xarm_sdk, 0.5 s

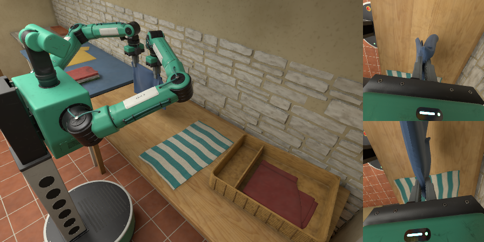R 568 -73 362, 0 0 -100, 100 0 0, 10. L 567 128 361, 1 0 -100, 100 0 1, 7. Base. Camera -120 -947 915, 57 55 -62, 72 -70 4
right.set_servo_cartesian([568.1, -73.2, 362.1, 180.0, -0.2, 90.2])
right.set_gripper_position(80)
left.set_servo_cartesian([566.7, 127.7, 361.4, 179.4, 0.2, 89.7])
left.set_gripper_position(52)
base.move(0.0, 0.0, 0.0)

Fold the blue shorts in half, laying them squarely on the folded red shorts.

right.set_servo_cartesian([568.3, -73.4, 371.4, 180.0, -0.1, 90.2])
right.set_gripper_position(47)
left.set_servo_cartesian([565.9, 128.2, 370.5, 179.4, 0.1, 89.7])
left.set_gripper_position(35)
base.move(0.0, -0.1, 0.0)
